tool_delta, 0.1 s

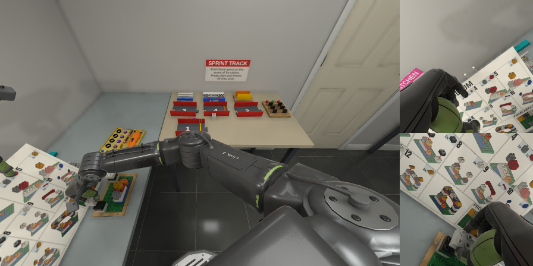R -401 561 220, 1 100 0, -100 1 -1, 14, tips 16 27 124, 16 67 125, 7 45 62, -11 42 56, -22 42 51. L -493 319 190, -4 100 0, 100 4 -3, 28, tips 15 -17 124, 15 -76 125, 7 -44 74, -10 -41 65, -21 -39 59. Base. Camera 1438, 0 70 71, 100 0 0

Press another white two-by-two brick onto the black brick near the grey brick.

R501501518500500500486t504536484i506464483m500500500r500500500l501499501 L453473501500499500499t500500500i500500500m500500500r500500500l500500500 B500500500
